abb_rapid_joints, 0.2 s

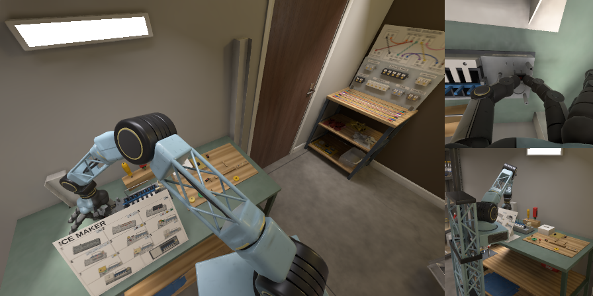R joints -39 58 24 77 -21 46 -44, 539 664 104, -3 9 -100, -34 94 9, 4, tips 0 -9 174, 30 125 156, 0 18 181, -30 127 155. Torso joints 632. Base. Camera 20 185 928, 71 -17 -69, -24 -97 0
MoveAbsJ [-38.6,57.7,23.7,77.4,-21.4,46.1,-43.9], vmax, fine, tool0;
g_MoveTo 4.2;
Set_thumb [0.0,-9.1,174.0];
Set_index [30.3,125.1,156.3];
Set_middle [0.0,18.4,181.0];
Set_ring [-30.3,127.1,154.7];
Set_torso [631.6];
Set_base [0.0,0.0,0.0];

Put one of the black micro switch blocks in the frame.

MoveAbsJ [-38.7,58.1,23.6,77.6,-21.6,45.4,-43.9], vmax, fine, tool0;
g_MoveTo 0.0;
Set_thumb [0.0,-1.7,170.4];
Set_index [30.3,125.1,156.2];
Set_middle [0.0,7.0,177.0];
Set_ring [-30.3,127.8,153.9];
Set_base [0.1,0.0,0.0];
